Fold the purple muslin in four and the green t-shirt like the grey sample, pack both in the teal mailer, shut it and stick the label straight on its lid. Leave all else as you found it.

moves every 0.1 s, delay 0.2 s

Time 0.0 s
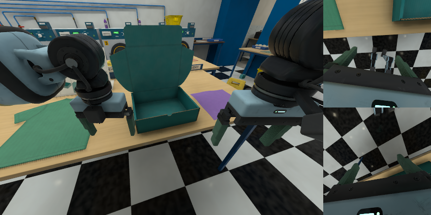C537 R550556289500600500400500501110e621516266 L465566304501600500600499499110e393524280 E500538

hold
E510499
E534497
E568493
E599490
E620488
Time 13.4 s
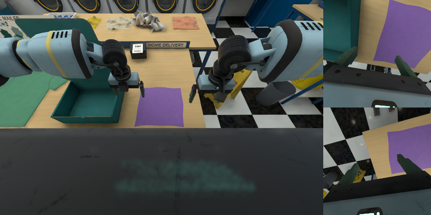C559 R550599315501600500400501501110e620528287 L465608330501600500600499499110e396537300 E500560

R497502503500505500495 L502501500500495500495
R496502504500506500500 L502501501500494500500
R496503505500507500497 L503501501500493500497
R496503506500508500500 L503501501500493500500
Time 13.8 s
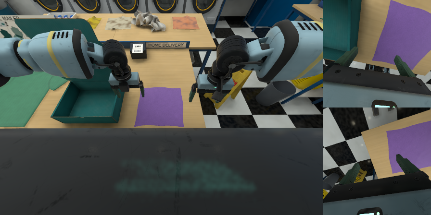C559 R549599315501600500400501506105e619528288 L466608330501600500600499504105e397537300 E500560

R496503505500508500497 L503501501500492500496
R495503506500508500500 L503501502500491500500
R495504506500509500496 L503502502500491500496
R495504507500510500500 L503503502500491500500
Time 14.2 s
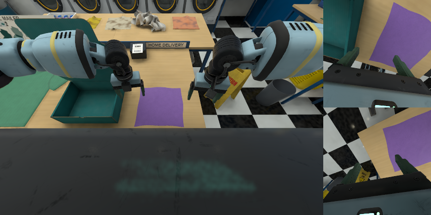C559 R547601318501600500402501519099e616529290 L467608331501600500599499517098e398538301 E500560

R495504508500511500495 L504502503500490500496
R494505509500511500500 L504502504500488500500
R493506509500512500494 L504503504500487500494
R493507510500514500500 L504504504500487500500
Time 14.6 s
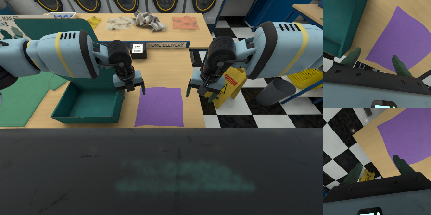C559 R545602321501600499406501533090e614530292 L468609332501600500595500530090e399539301 E500560

R493507511501515500494 L504504505500486500494
R493507512501515501500e491501506 L505505506500485500500
R492508512500515501494 L505506506501484500493
R493509513500517500500 L504506507501484500500
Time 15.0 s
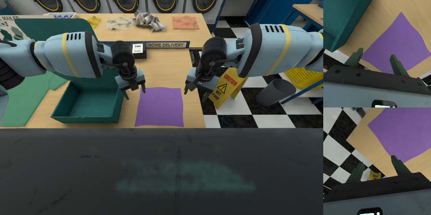C559 R543605326501600500415501552078e610532295 L470611334500600500587500549078e402540303 E500560

R492510513500518500493 L503506508500483500493e508500503
R493510514500517500500 L503506509500483500500
R492510515500518500493 L504506509500482500493
R493511515500518500500 L503508509500482500500
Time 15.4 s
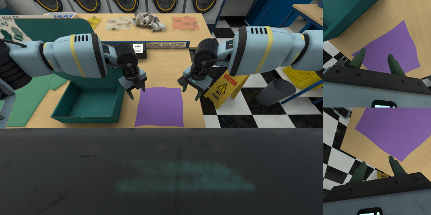C559 R539610333500600500433500574065e604534299 L472614338500600500569500572064e405541304 E500560

R493510516501518500493 L502508510500482500494
R493511515501518500500 L501508510500482500500
R493511515500518500493 L501508510500482500493
R493511516500518501500 L501508510501482500500
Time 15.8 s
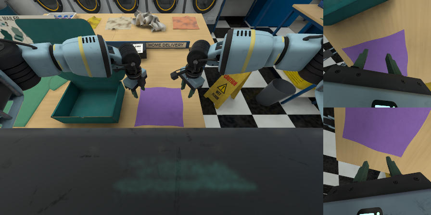C559 R536615339500600500456500590051e599537302 L473618342500600500547500588051e409544306 E500560

R494511515500518501494 L501508511501483500494
R495511514501517500500 L500509512500484500500
R495511515501516500495 L500509513500484500495
R495512514500515500500 L500509512500485500500
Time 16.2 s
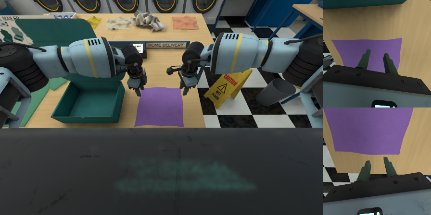C559 R534619346500600500481500598038e593541304 L474621347500600500523500597038e412547306 E500560

R495511514500514500500 L501509512500486500500
R496511513500510500500 L501509513500491500500
R496510513 L500509513501496500500
R497509512501501500500 L500509512
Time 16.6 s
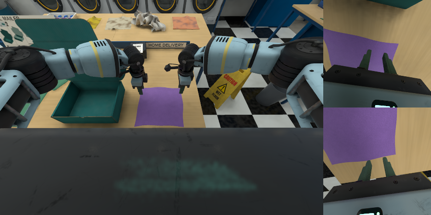C559 R532624351500600500500500600033e589544306 L474625352500600499504501600033e414549307 E500560

R497509510 L500508511
R498508510 L500507510500500500500
R497508510 L501507510
R497507509 L500507509
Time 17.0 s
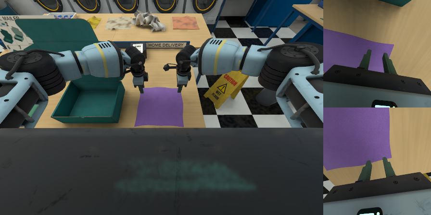C559 R531628356500600500502500600033e584548307 L474628357500600500502500600033e418552308 E500560

R498507508 L500506508
R498506507 L500505508
R499506507 L500505508
R498506507 L501506507
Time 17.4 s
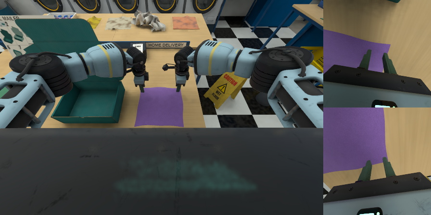C559 R530631360500600500502500600033e580550307 L474631361500600500502500600033e422554308 E500560

R499505506 L501505506
L500503504
R500501501
hold
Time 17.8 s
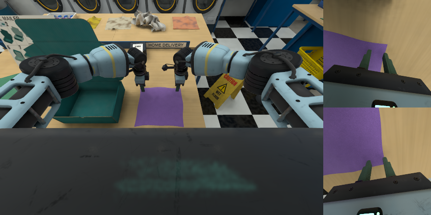C559 R529634362500600500502500600033e577553308 L474633364500600500502500600033e425556309 E500560

hold
hold
R500501500 L500502500
R500503499 L500503500
R500505499 L499505499
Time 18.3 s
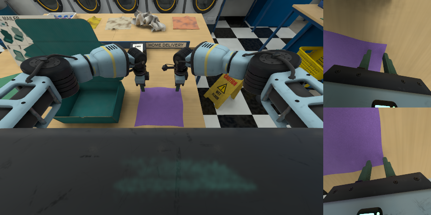C559 R529634363500600500502500600033e576553308 L474634364500600500502500600033e426556309 E500560

R501505499 L499505499
R501505498 L499506499
R501506498 L500506499
R500506499 L500506499
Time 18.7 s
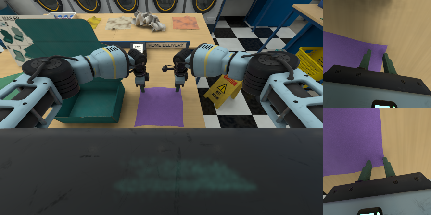C559 R529635362500600500502500600033e576554308 L474635364500600500502500600033e426557309 E500560

R500505499 L500505499
R500504499 L499505500
R501503499 L500504500
hold
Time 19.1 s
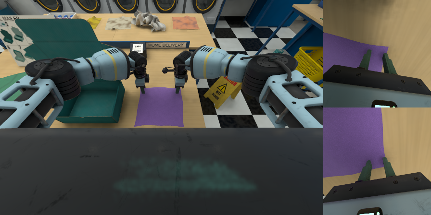C559 R530638361500600500502500600033e576555307 L474638363500600500502500600033e426558308 E500560

L500500500
L499500500500500500497
hold
L500500500500500500490
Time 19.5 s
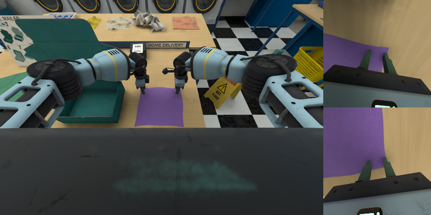C559 R530639361500600500502500600033e576555307 L474639363500600500502500600032e426559308 E500560

hold
L500500500500500500509
hold
hold
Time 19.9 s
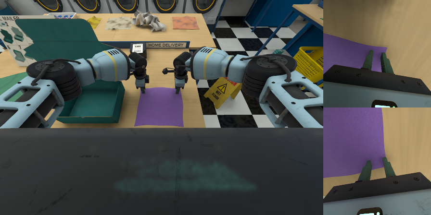C559 R530639361500600500502500600033e576555307 L474639363500600500502500600026e426559308 E500560

hold
R500501500
R500502500 L500502500
R500503500 L500503500
R500504500 L500504500
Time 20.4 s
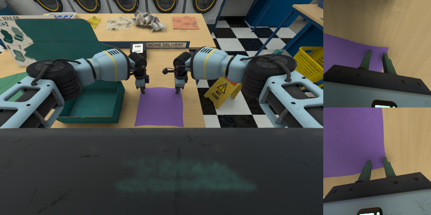C559 R530639361500600500502500600033e576556307 L474639363500600500502500600031e426559308 E500560

R500504500
R500504500
R500504500500500500497
hold
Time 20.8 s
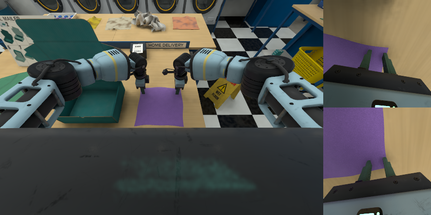C559 R530640361500600500502500600033e576556307 L474639364500600500502500600031e427559309 E500560

R500504501500500500496 L500504500500500500496
hold
R500503501 L500503500
hold
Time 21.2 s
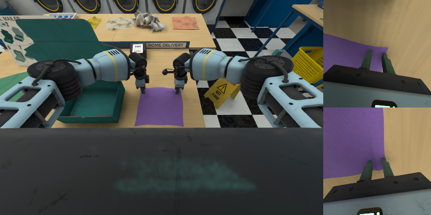C559 R530640361500600500502500600027e576557308 L474639364500600500502500600028e427559309 E500560

R501502501500500501496 L500503500499500500495
hold
hold
R500503501
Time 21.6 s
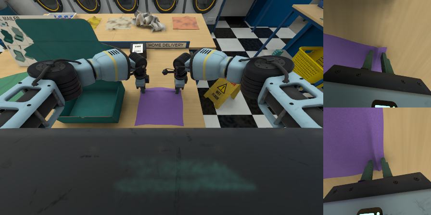C559 R530640361500600500502500600023e576556307 L474639363500600500502500600023e427559308 E500560

R500503501500501500496 L500503500500500500497
hold
L500504500
hold
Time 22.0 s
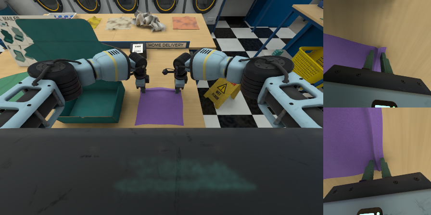C559 R530640361500600500502500600020e576557307 L474639364500600500502500600020e427559309 E500560

R501503500500500500495 L500504499500500500495
hold
hold
hold
R501503501500500500496 L499503500499500501496
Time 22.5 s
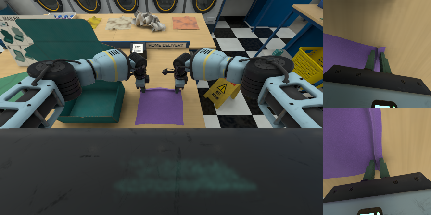C559 R530640361500600500502500600015e576557307 L474639364500600501502499600015e426559308 E500560

hold
L500504500500500500500
hold
R501503500500500500497 L499503499500500500497
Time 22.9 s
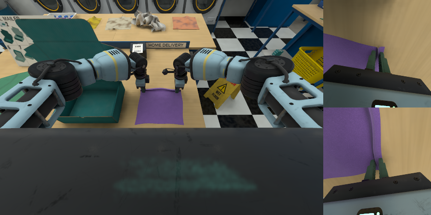C559 R530640361500600500502500600011e576557307 L474639364500600500502500600011e427559309 E500560

R501503500500500500506 L499504500499500500506
L500504500
hold
R500504500500500500497 L500504499500500500497
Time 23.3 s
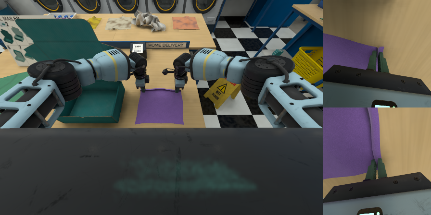C559 R530640361500600500502500600007e576556307 L474639364500600500502500600007e427559308 E500560

hold
L499504500500501500505
R501503500500500500505
R501503500500500500495 L499504500499500501495
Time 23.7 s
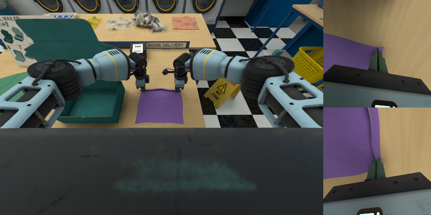C559 R530640361500600500502500600002e576556307 L474639364500600500502500600002e427559309 E500560

hold
L500504499500500500500
hold
hold
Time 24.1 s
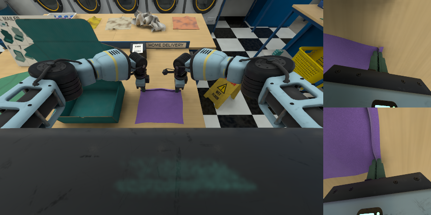C559 R530640361500600500502500600002e576556307 L474639364500600500502500600002e427559309 E500560

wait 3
R500500500 L499500499
R501497500 L499497499
R501493499 L500493499
R500490498 L501490498
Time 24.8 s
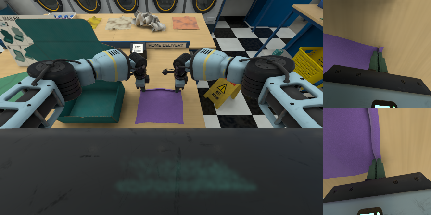C559 R530640361500600500502500600002e576556307 L474639363500600500502500600002e426559308 E500560

R500490497 L500491497
R500491497 L499491497
R500490497 L499490496
R500489495 L500488495
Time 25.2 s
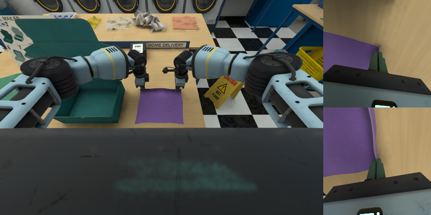C559 R530636360500600501502499600002e578554307 L474635363500600500502500600002e424557308 E500560

R500488493 L500488493
R500487491 L500487490
R500486488 L499487488
R500486486 L499487486
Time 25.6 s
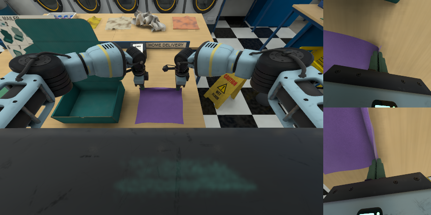C559 R530631358500600501502499600002e581550307 L474630360500600500502500600002e421553308 E500560

R500486483 L499486483
R500487480 L499486480
R500489478 L499489478
R500492476 L499491476
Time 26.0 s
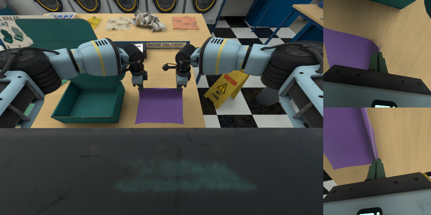C559 R529624351500600501502499600002e588545306 L473623353500600501502499600002e414548307 E500560

R500493475499500499500 L499493474
R500495473 L499495473
R500499472499500500500 L498499472
R500501473 L498502472
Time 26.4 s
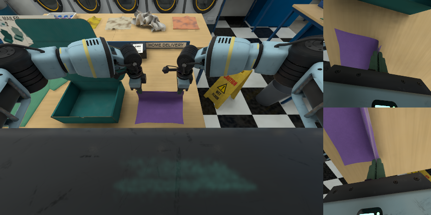C559 R529620341500600501502499600002e593542304 L473619342500600501502499600002e407546305 E500560

R500504474 L499504474
R501506476e505498498 L499506475
R501509478 L499509477
R500510479 L498511479
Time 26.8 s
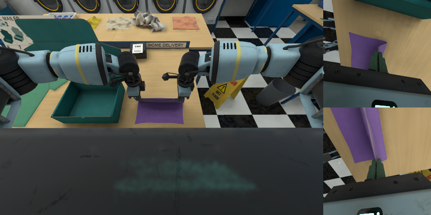C559 R528621329500600500502500600002e597541303 L472620331500600500502500600002e403547303 E500560

R500513482 L498512482e497503499
R500513485 L499513485
R501513488 L499514488
R501513490 L499513490
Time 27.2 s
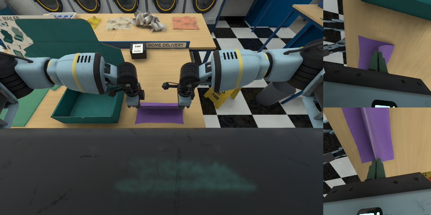C559 R528625321500600500502500600002e598544302 L472624322500600500502500600002e401548302 E500560

R501514492 L499513492
R500512494 L499512494
R501511496 L499512496
R501511497 L499511497
